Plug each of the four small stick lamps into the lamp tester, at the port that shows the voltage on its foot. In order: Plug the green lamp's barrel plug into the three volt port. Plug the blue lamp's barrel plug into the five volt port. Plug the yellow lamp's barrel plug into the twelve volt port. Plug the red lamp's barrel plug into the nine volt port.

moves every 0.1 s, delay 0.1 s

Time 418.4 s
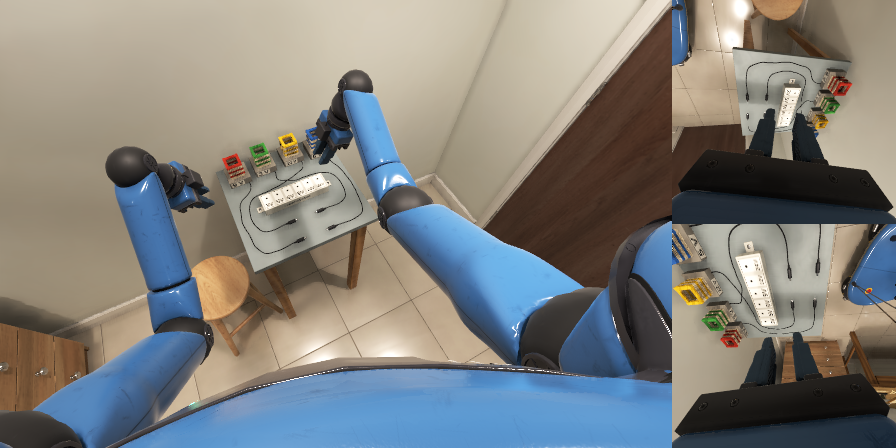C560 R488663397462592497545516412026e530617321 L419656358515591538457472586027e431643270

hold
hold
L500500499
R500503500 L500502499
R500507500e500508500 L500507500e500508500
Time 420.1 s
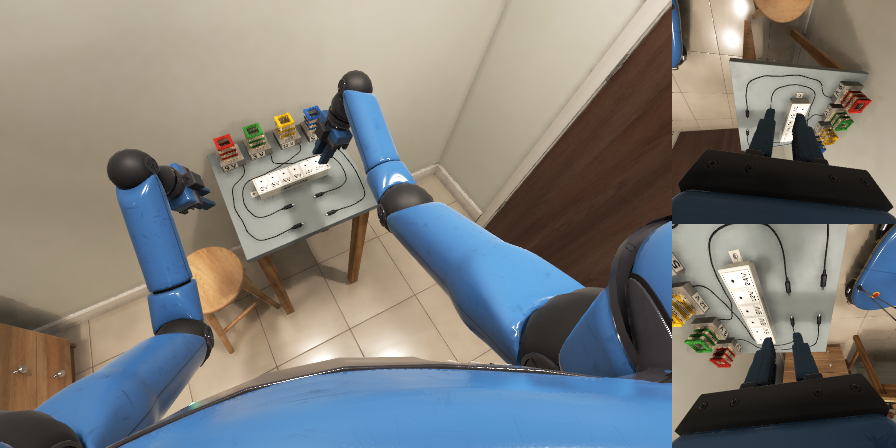C560 R488664398462592497544516412026e530616322 L419658358515591538457472586027e431644269

R500521499e500521500 L500521499e500521499
R500519499e500521500 L500520499e500520500
R500519500e500520500 L500519500e500520500
R500520500e500520500 L500520500e500520500
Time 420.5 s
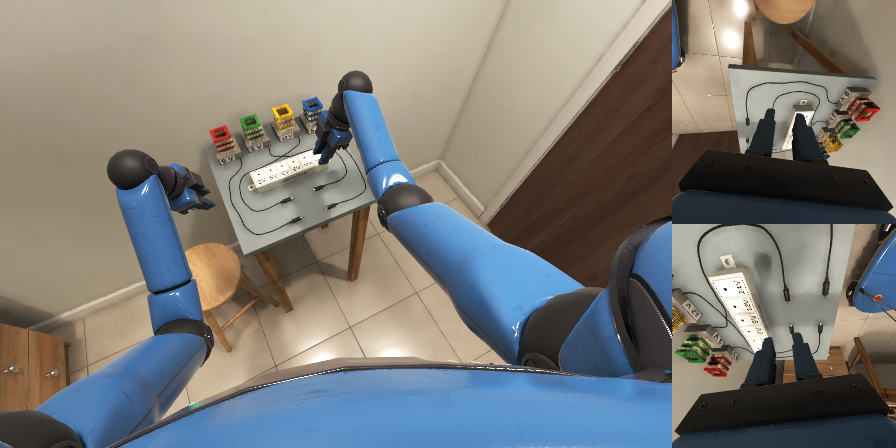C560 R488664398462592497544516412026e530616322 L419658358515591538457472586027e431643269

R500520500e500521500 L500520500e500520500
R500519500e500521500 L500519500e500520500
R500520500e500521500 L500520500e500520500
R500520500e500521500 L501520499e500521500
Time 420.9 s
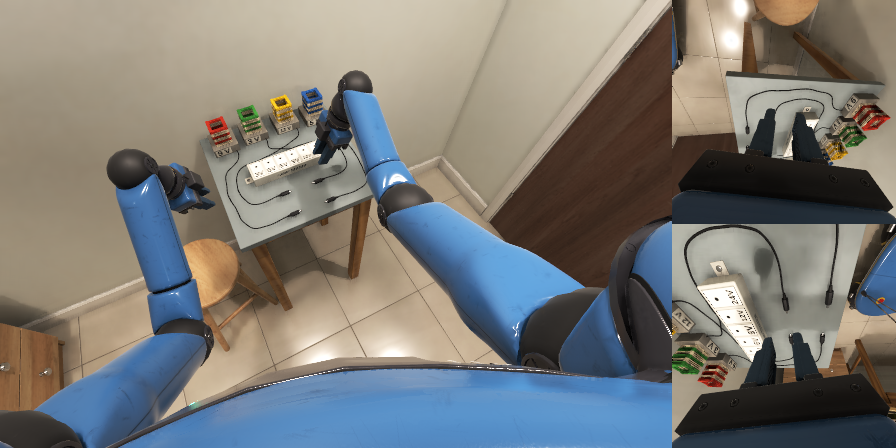C560 R488664398462592497544516412026e530615322 L419658358515591538457472586027e431642270

R500520499e500522500 L501520499e500521500
R500520500e500521500 L500520500e500521500
R500520500e500521500 L500520500e500520500
R500517500e500520500 L500517500e500520501
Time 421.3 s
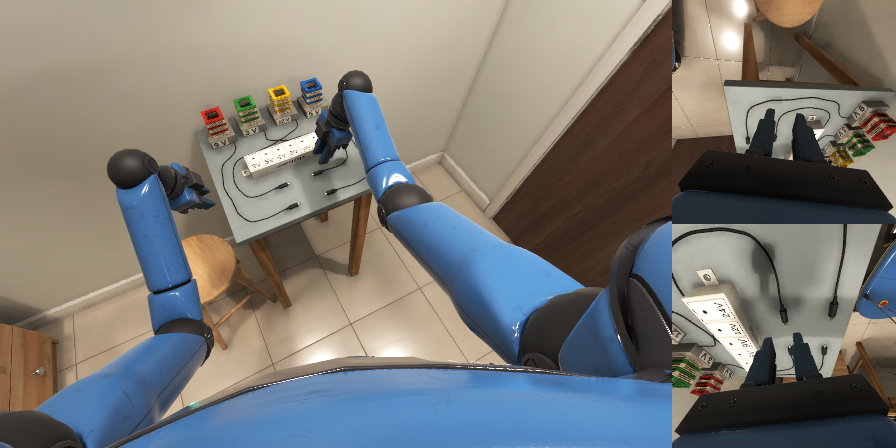C560 R488664398462592497544516412026e530615322 L419658358515591538457472586027e431642270

R500513500e500519500 L500513500e499518502
R500508500e500512500 L500508499e499511502
hold
L500500500
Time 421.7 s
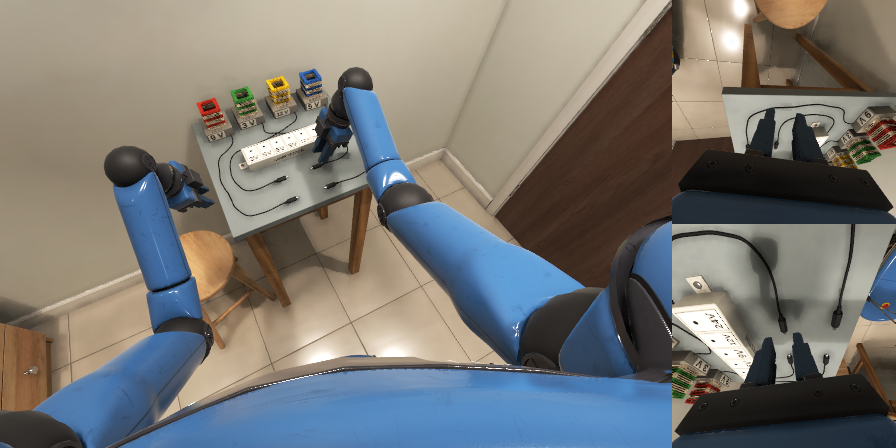C560 R488662398462592497544516412026e530616322 L419656358515591538457472586027e431643270

hold
hold
hold
R498509500498501499500
R496517501497501498500
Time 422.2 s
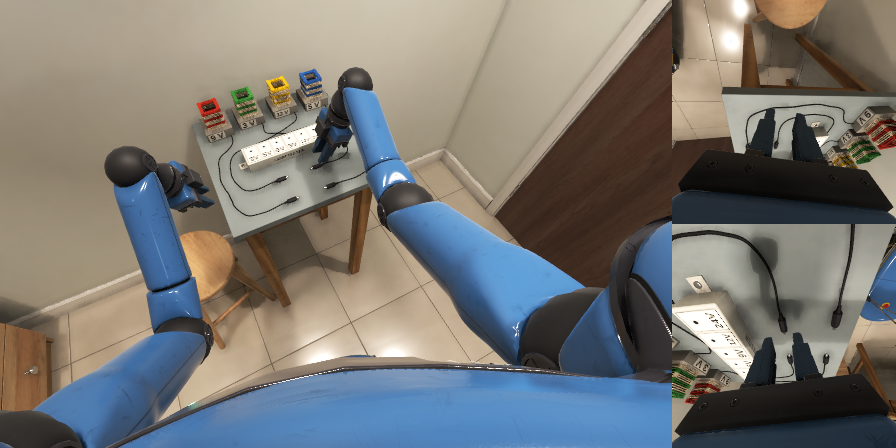C560 R488662398462592497544516412026e530616322 L419656358515591538457472586027e431643270

R496520502496501498500
R497521502497501498500
R498517502
R500511501
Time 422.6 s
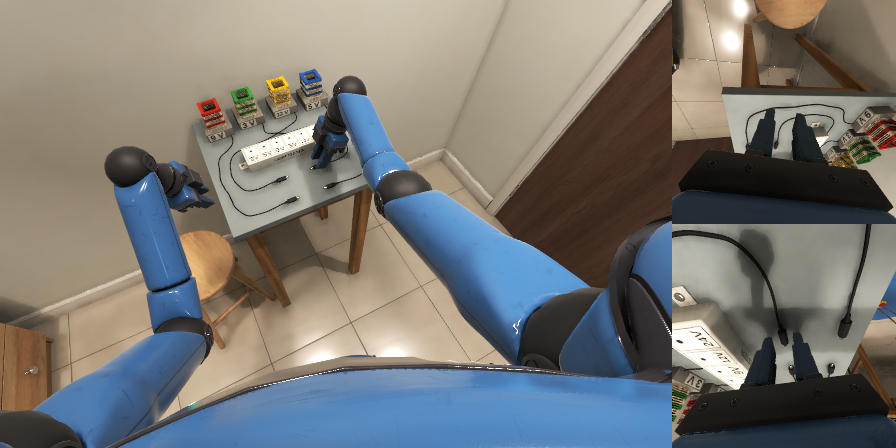C560 R486671398464593493543509410026e528611326 L419656358515591538457472586027e431643270

R500505500500500500500
hold
hold
R500501500500500500474
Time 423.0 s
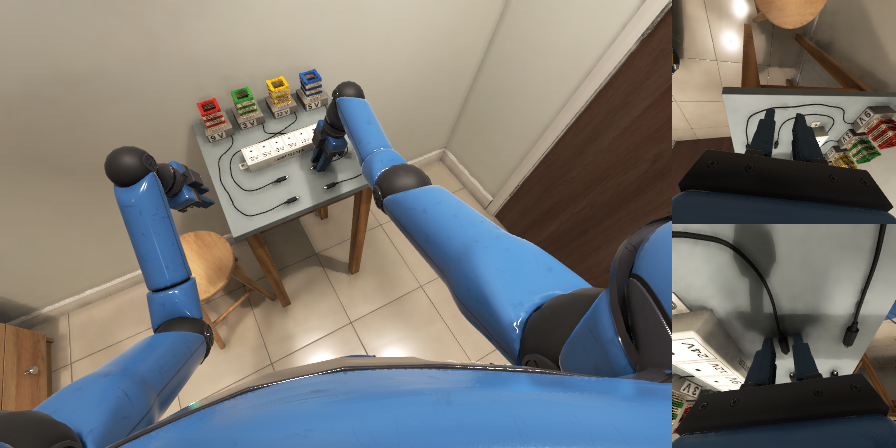C560 R486674399464593492543509410026e528609327 L419656358515591538457472586027e431643270

hold
hold
R500501500
hold
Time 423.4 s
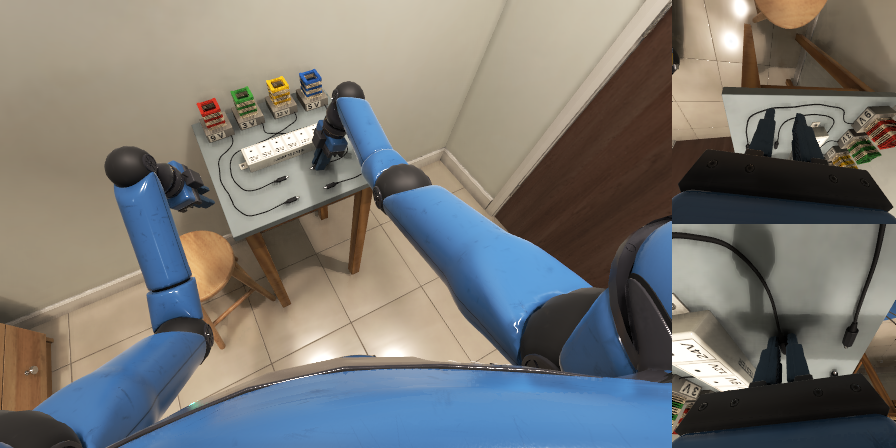C560 R486674399465593492543509410012e528609327 L419656358515591538457472586027e431643270

hold
hold
hold
R499492501
R498482502501500500500
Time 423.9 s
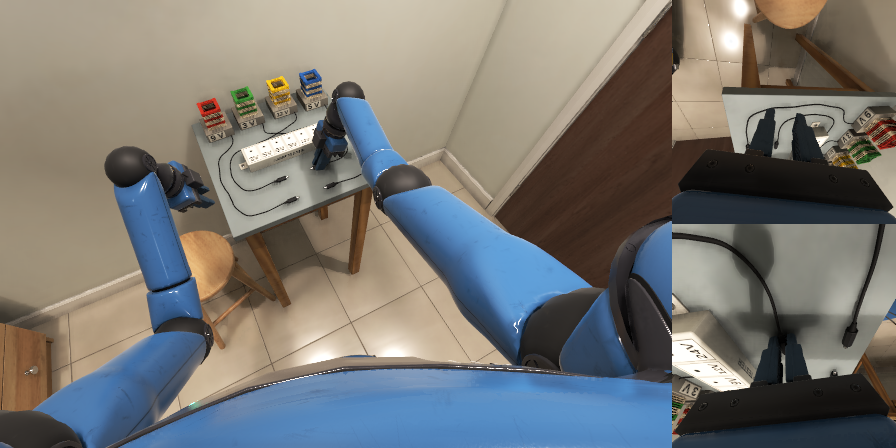C560 R486674399465593492543509410011e528609327 L419656358515591538457472586027e431643270

R497472502503498498500
R496465503505496497500
R493458504509493496500
R491454505513491494500
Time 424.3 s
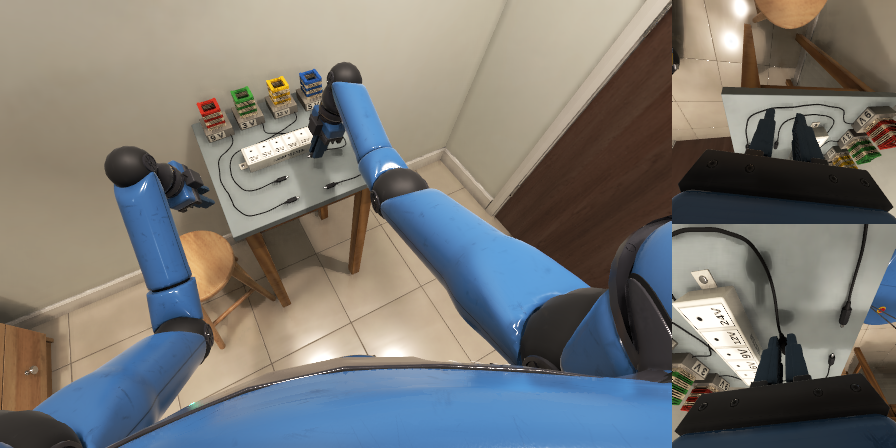C560 R484660400468595497547513413011e527610326 L419656358515591538457472586027e431643270

R488452506515489492500
R485452507517488492500
R482454507519487491500
R479458506520486490500
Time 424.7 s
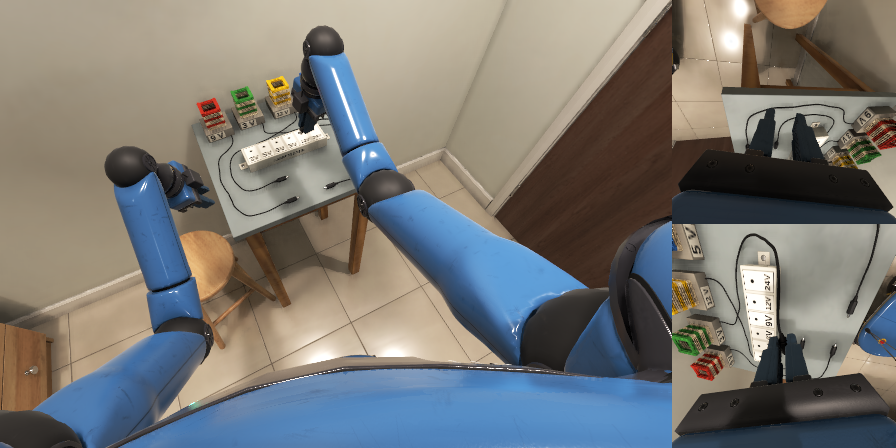C560 R479639403478596516564527428011e521610324 L419656358515591538457472586027e431643270

R475465505522485490500
R472474504523485490500
R472487502523485489500
R472498501523485489500
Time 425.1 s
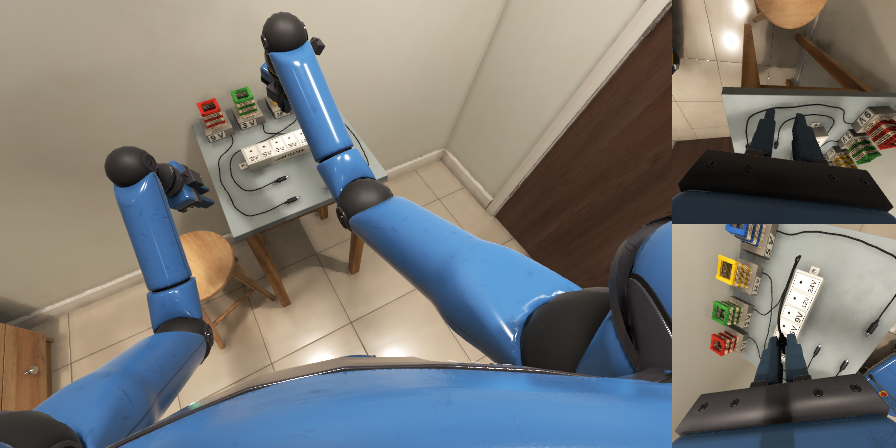C560 R467625405486589544583535456011e511610320 L419656358515591538457472586027e431643270

R471508500523485490500
R471516499523485490500
R473523498523484490500
R474529498523484490500
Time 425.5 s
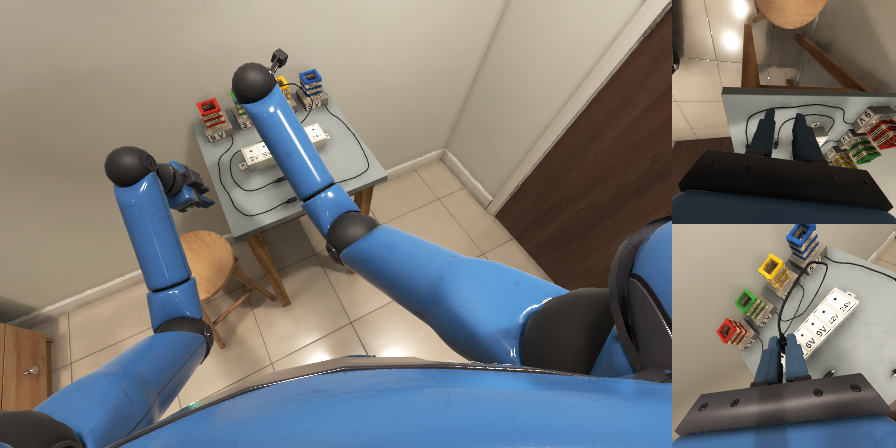C560 R454630405487571569595529489011e507619309 L419656358515591538457472586027e431643270

R476532498523485490500
R478533499523485490500
R481532499521486491500
R483530499518487492500
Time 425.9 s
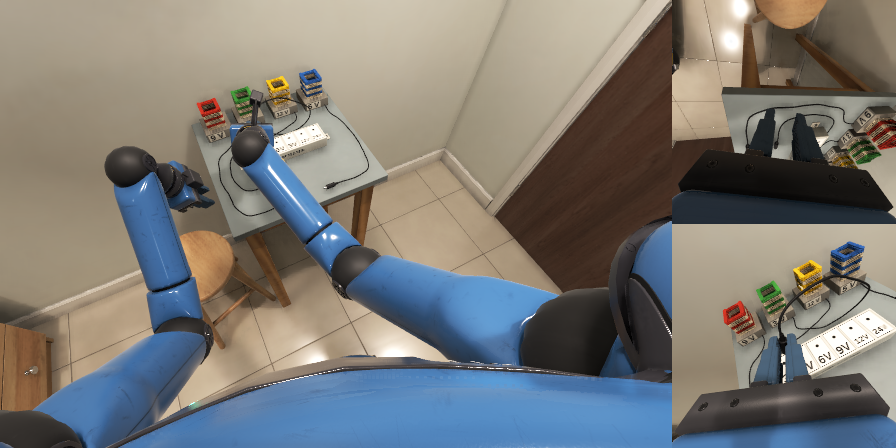C560 R444643405478547586598511519011e509630297 L419656358515591538457472586027e431643270

R486527501512491495500
R489526504507495497500
R492521505
R495515504
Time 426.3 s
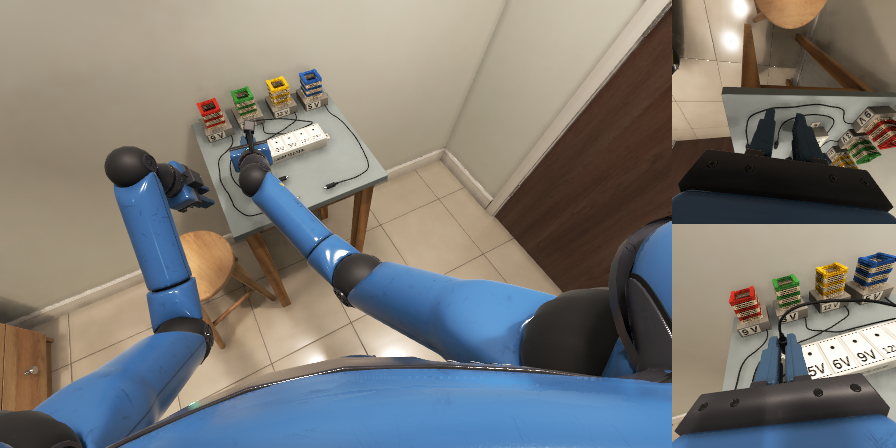C560 R438655406471534589595500531011e509632295 L419656358515591538457472586027e431643270

R498508502
hold
hold
hold
hold
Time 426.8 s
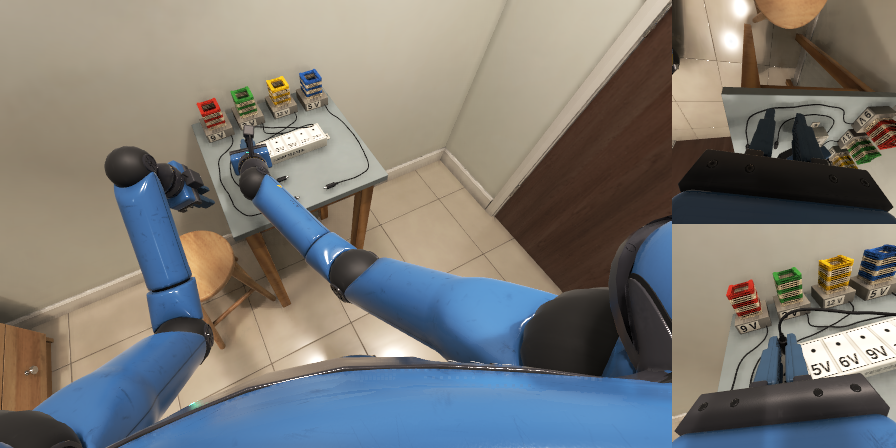C560 R437658407471535589595500531011e508630296 L419656358515591538457472586027e431643270

R500502500
R501504501
R501505501
R500506500
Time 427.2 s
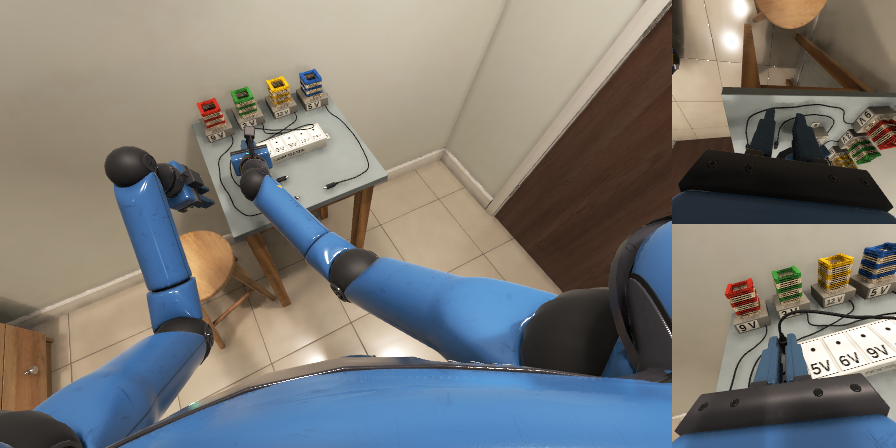C560 R437659407471534589595500531011e508630296 L419656358515591538457472586027e431643270

R500507499
R500510499
R500514499
R500517499
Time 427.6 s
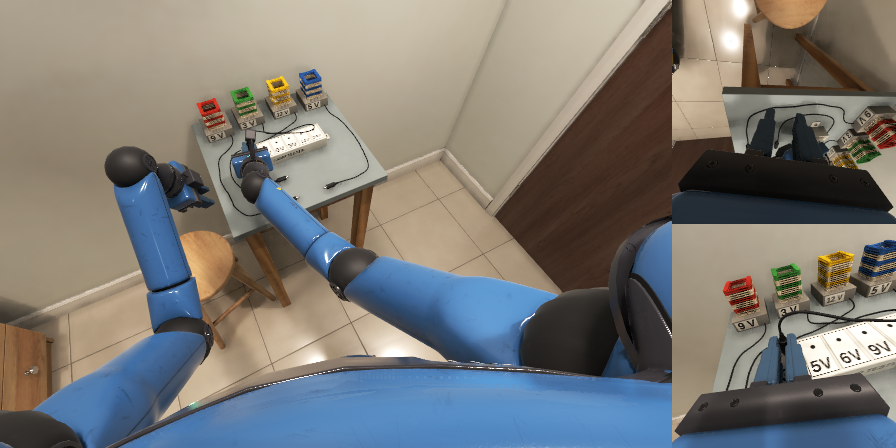C560 R437661408471533590595500531011e507630297 L419656358515591538457472586027e430643271

R500516499
R500512500
R500505500
R500500500
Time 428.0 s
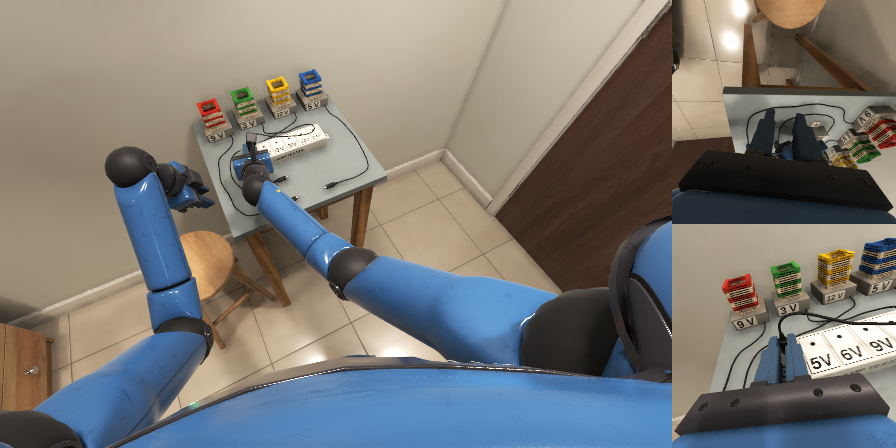C560 R437663408471533590595500531011e507629297 L419656358515591538457472586027e430643271

R500498500
hold
hold
hold
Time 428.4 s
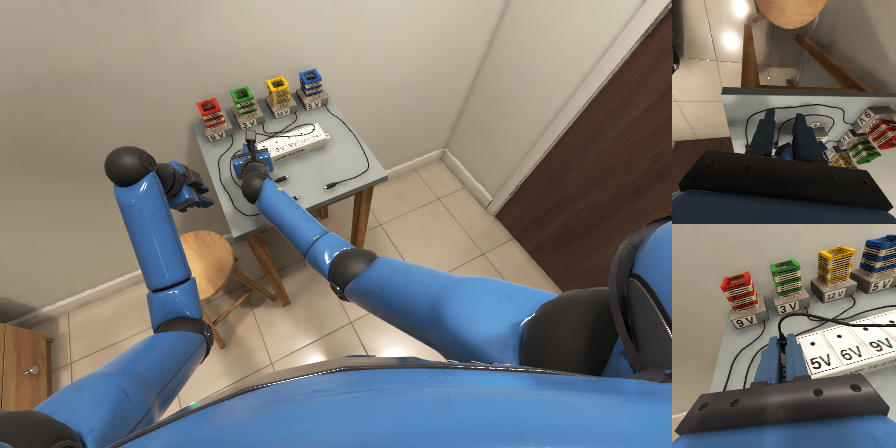C560 R437662407471535589595500531011e508630296 L419656358515591538457472586027e431643270

hold
R500500500500500500515
R500501500
hold
hold
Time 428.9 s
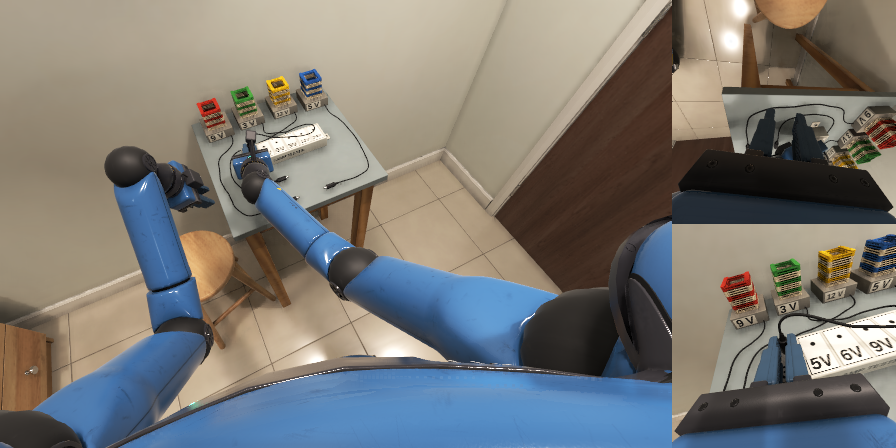C560 R437663407471535589595500531011e507629297 L419656358515591538457472586027e431643270

hold
hold
hold
hold
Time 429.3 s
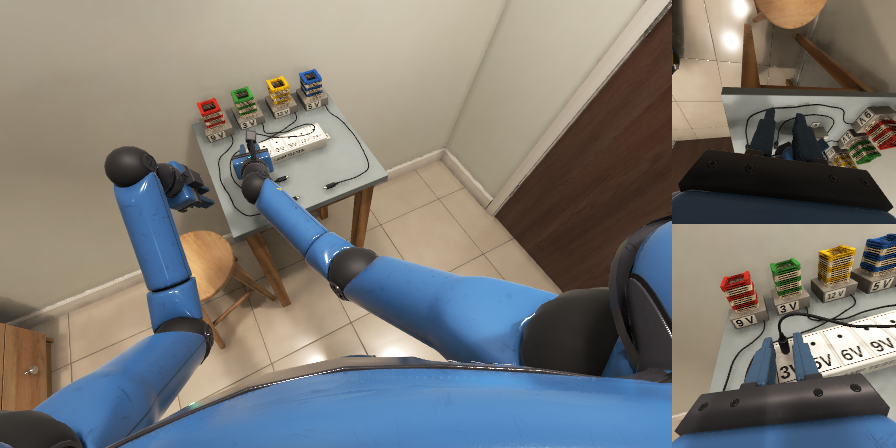C560 R437663407471535589595500531026e508629297 L419656358515591538457472586027e431643270

hold
R503497492
R506493485499501501500
R508491482494504504500
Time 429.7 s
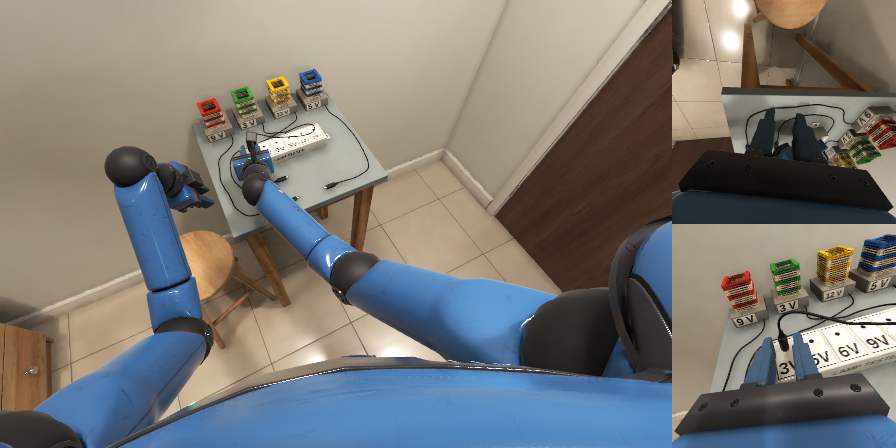C560 R438662405471535589595500531026e509631295 L419656358515591538457472586027e431643270

R510490482488508507500
R513491483483512509500
R515492485480514510500
R517494486478515511500
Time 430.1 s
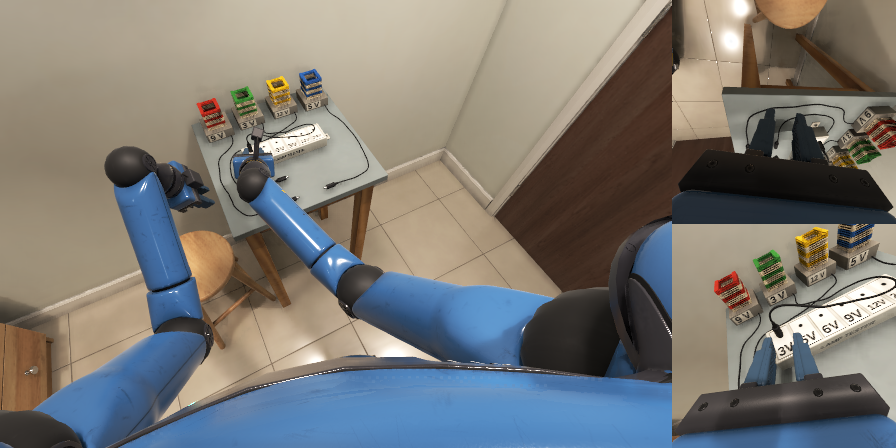C560 R443658397478550584597516515026e511635291 L419656358515591538457472586027e431643270

R521494487477515511500
R526495488477515511500
R529497489477515511500
R531498490477516511500
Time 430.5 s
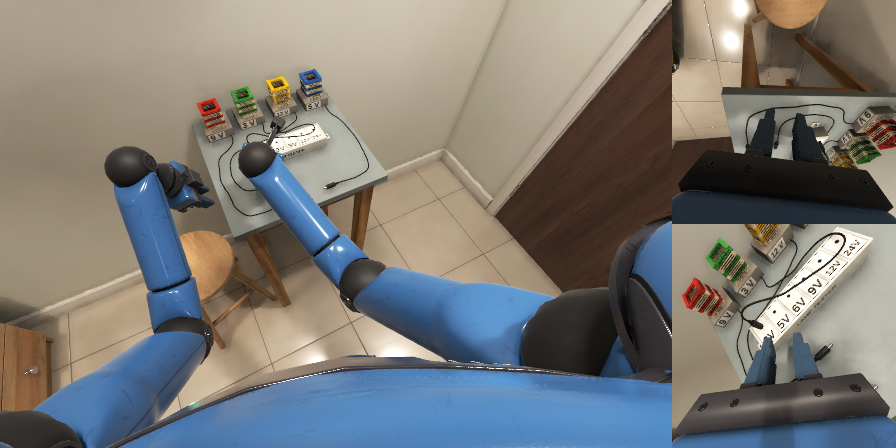C560 R453656391485573567593533485026e512634293 L419656358515591538457472586027e431643270

R534499491478516511500
R537501491478515511500
R539503492477515511500
R540505493477515511500
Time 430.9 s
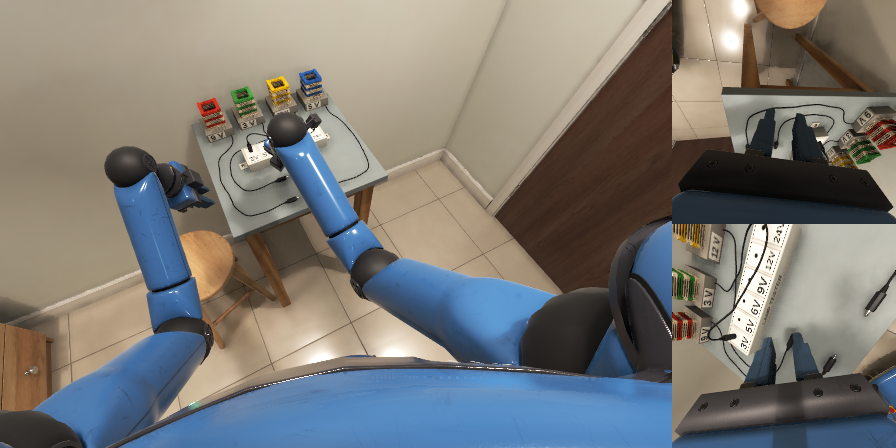C560 R468656386483589543580538453026e518634298 L419656358515591538457472586027e431643270

R540506493477515511500
R539508493477516511500
R538508494478515511500
R534508494479514510500
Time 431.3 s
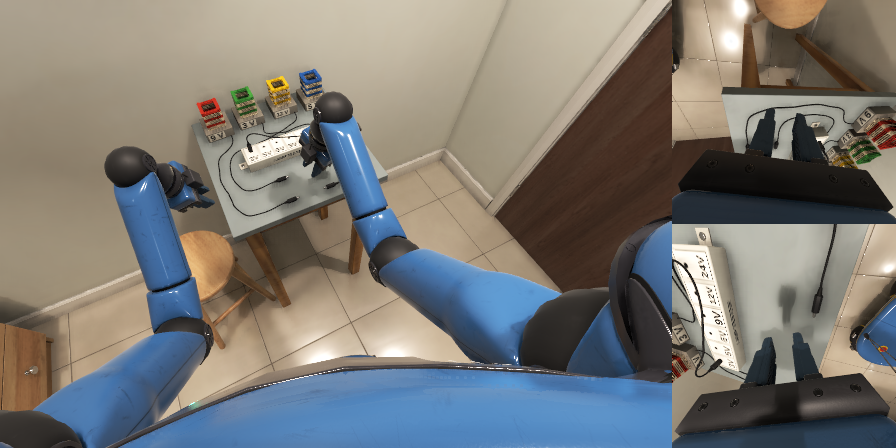C560 R485659383473595516559529425026e527633304 L419656358515591538457472586027e431643270

R528509495482512508500
R521508495488508505500
R515506496494504503500
R507504497
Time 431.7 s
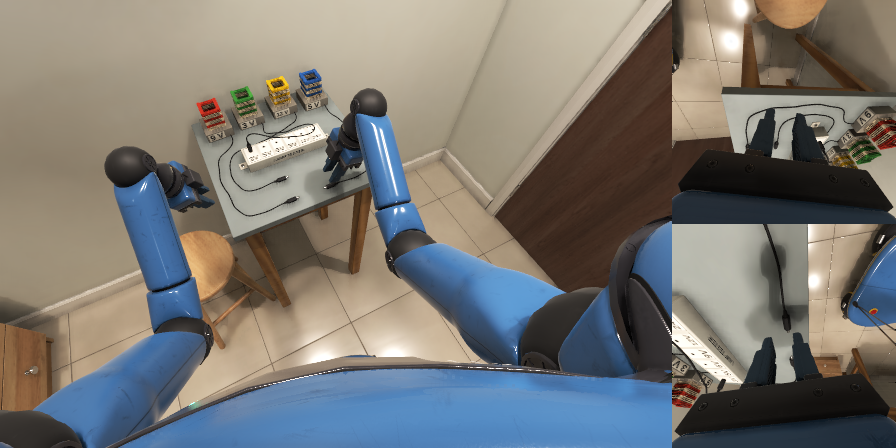C560 R496663380464593499544516412026e535633307 L419656358515591538457472586027e431643270

hold
R500500500500500500500
hold
hold
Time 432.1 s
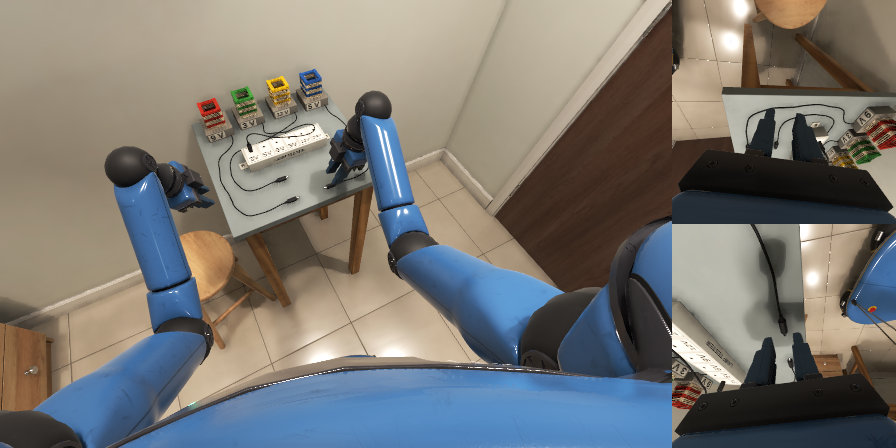C560 R498664380463593499543516411026e536633306 L419656358515591538457472586027e431643270

R499507501498501499500
R497515502496501498500
R497518502496501498500
R498518502497501498500
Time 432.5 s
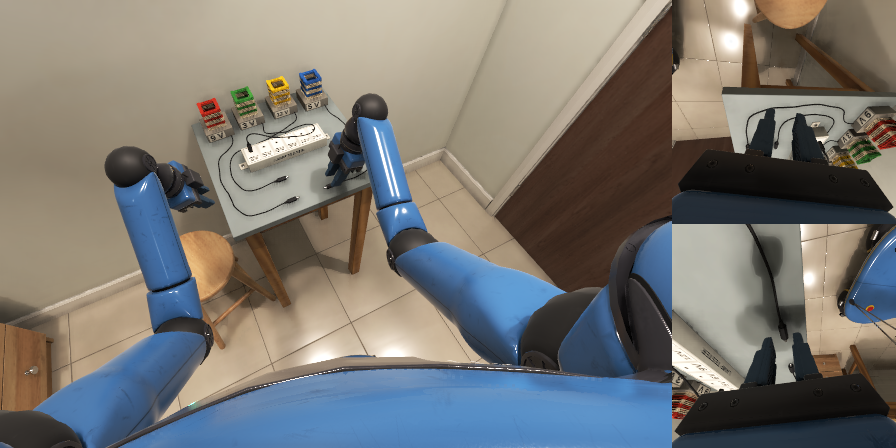C560 R497667380464593496543512410026e535632308 L419656358515591538457472586027e431643270

R499515502498501499500
R499510501
R500504500
hold
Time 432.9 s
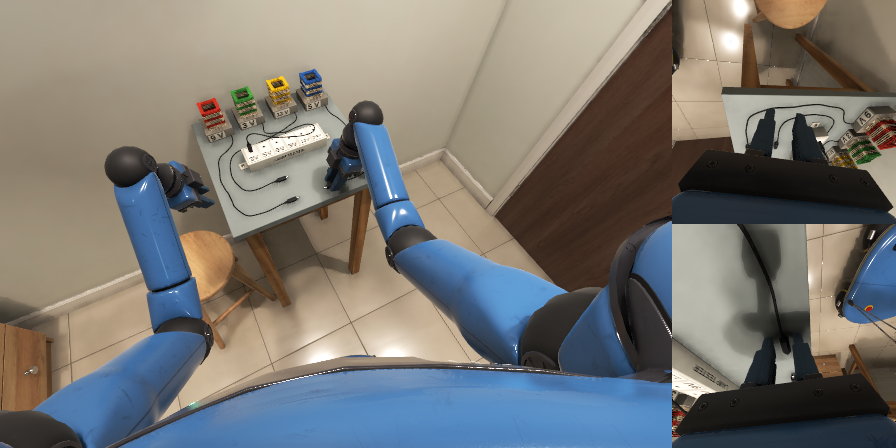C560 R496674381466594493542508410026e535631309 L419656358515591538457472586027e431643270

R500500499500500500474
hold
hold
R500500500
hold
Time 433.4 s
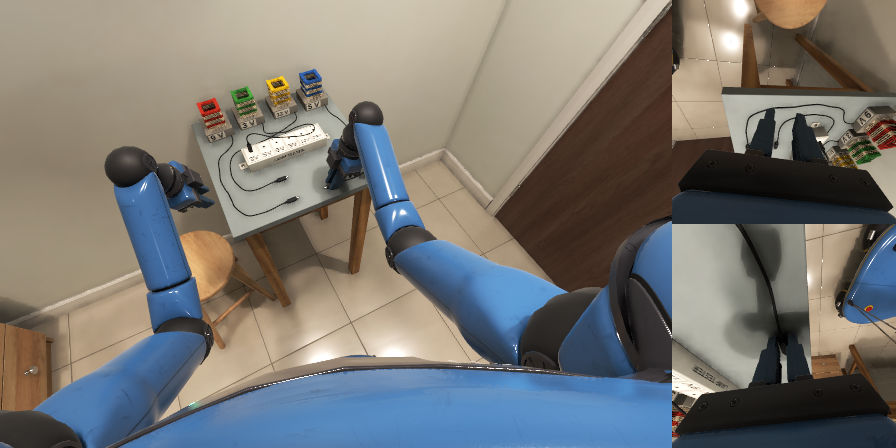C560 R496674381466594493542508410012e535632308 L419656358515591538457472586027e431643270

hold
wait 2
R499491501501499499500
R497482503503498499500
R494474507507495497500
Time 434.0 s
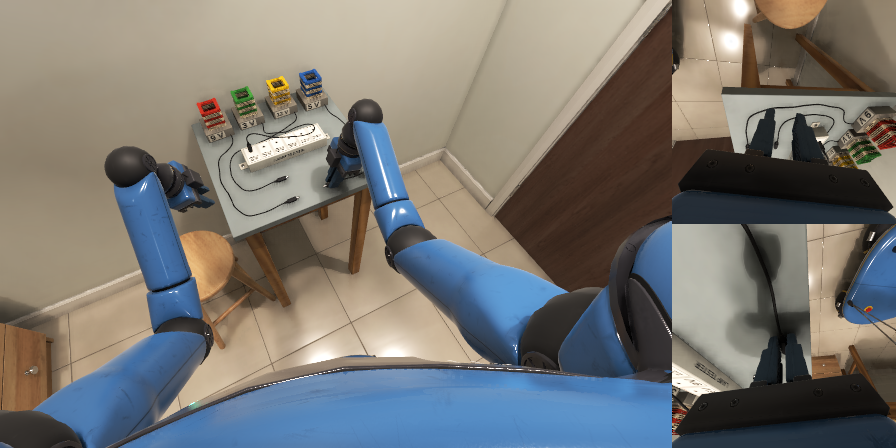C560 R496671382466594494543509410011e535631309 L419656358515591538457472586027e431643270

R491469510512492494500
R486465515517488492500
R482464517520486490500
R478465519522485489500
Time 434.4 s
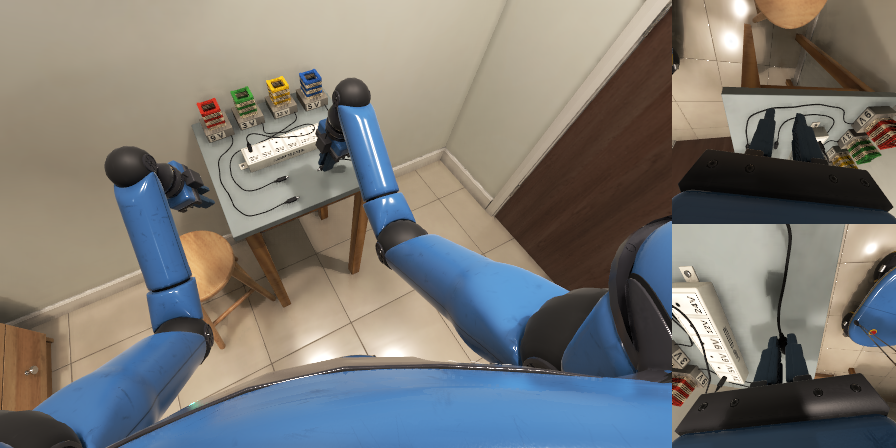C560 R491657387476597510557522421011e530629310 L419656358515591538457472586027e431643270

R475469519522485489500
R473475518522485490500
R472480518523485490500
R472486517523485490500
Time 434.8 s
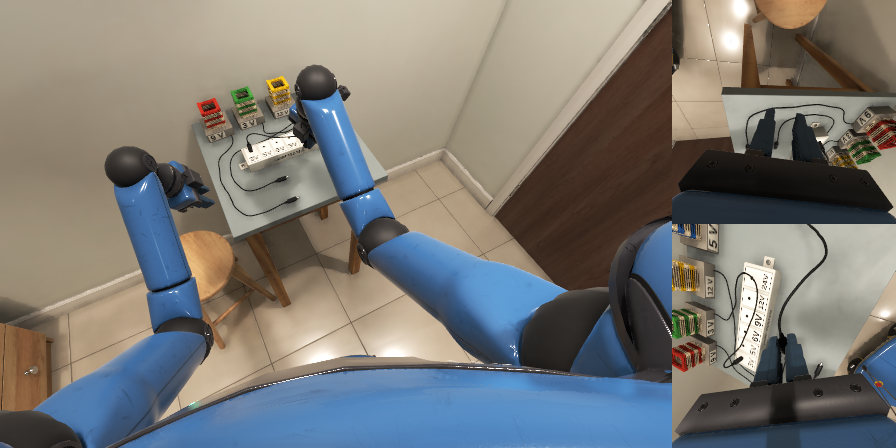C560 R480645396486592538578534447011e521626310 L419656358515591538457472586027e431643270

R471492515523484490500
R471498513522484489500
R471502512522485489500
R472507511523485490500
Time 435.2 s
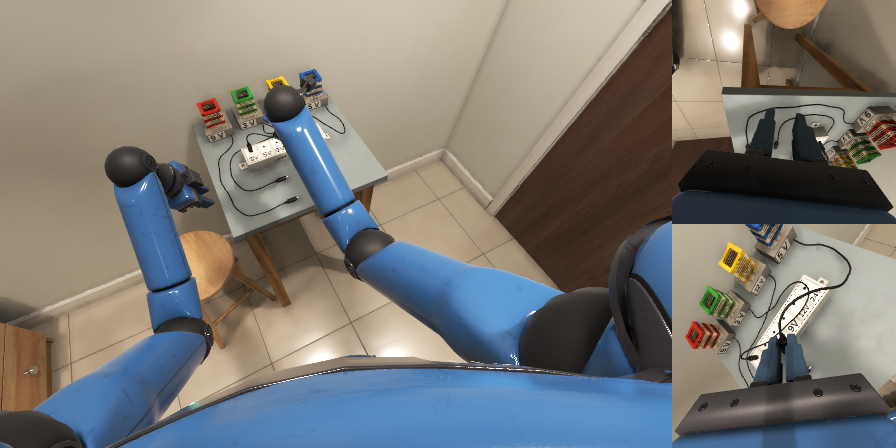C560 R467642403488576564593531479011e515628305 L419656358515591538457472586027e431643270

R474511509523485490500
R476513508523484490500
R478515507522484491500
R482516506521486491500
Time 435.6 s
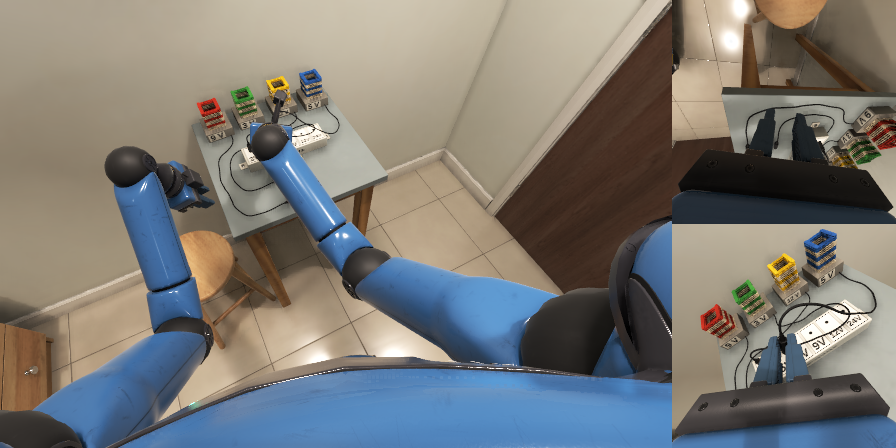C560 R455646407482553583598517511011e514632298 L419656358515591538457472586027e431643270

R485516505519487491500
R486517506513490494500
R488518507508494497500
R492517506
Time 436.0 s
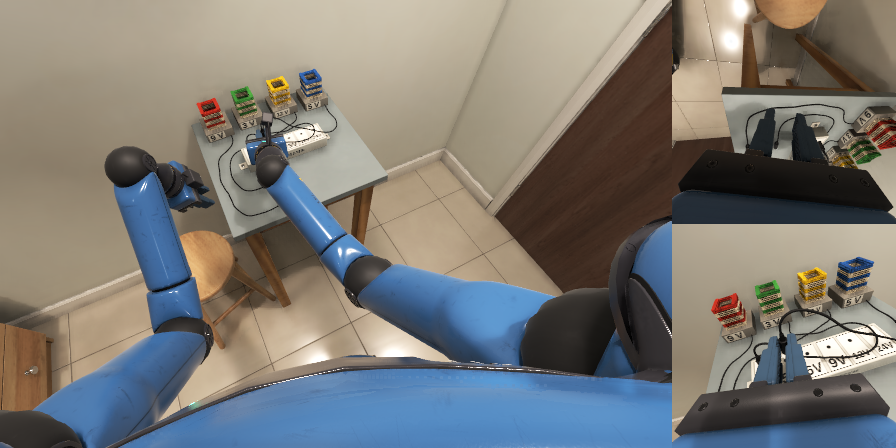C560 R448653410472535590596501530011e515635295 L419656358515591538457472586027e431643270

R495513505
R498507502
hold
R501500500
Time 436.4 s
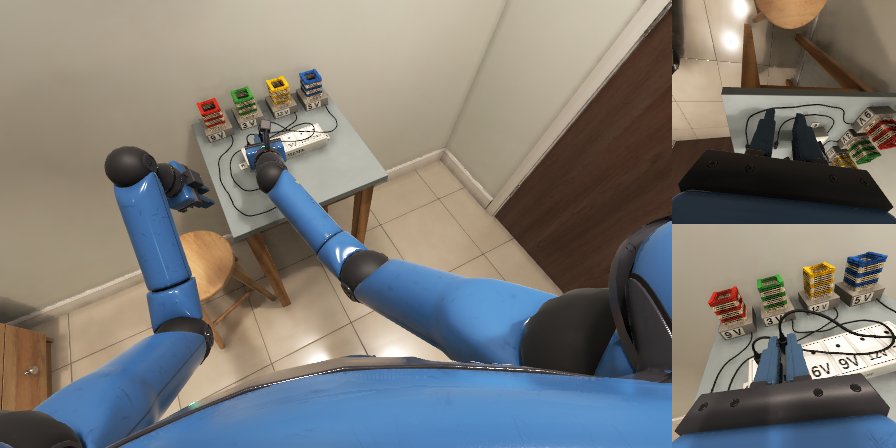C560 R446658411471533590595500531011e513632296 L419656358515591538457472586027e431643270

hold
hold
R500503500
R501506500
R501506500
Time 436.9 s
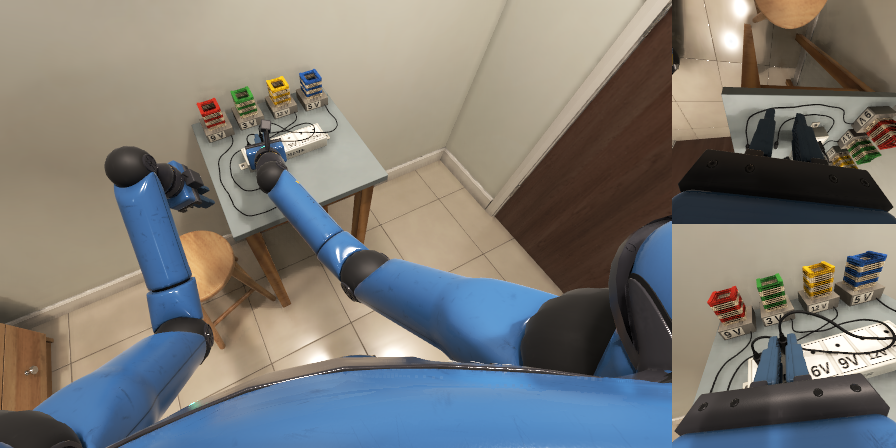C560 R446658412471533590595500531011e513632297 L419656358515591538457472586027e431643270

R500505500
R500507500
R500510500
R500514500
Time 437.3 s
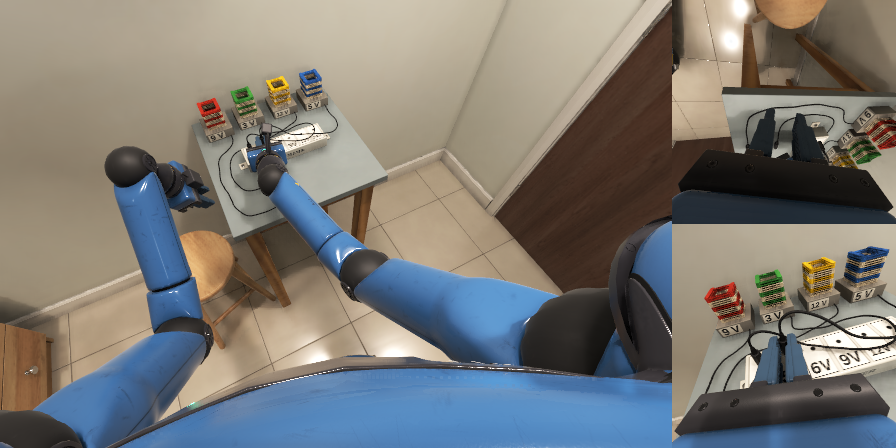C560 R446660412471533590595500531011e513632297 L419656358515591538457472586027e431643270

R501516500
R501516500
R501513500
R500505500
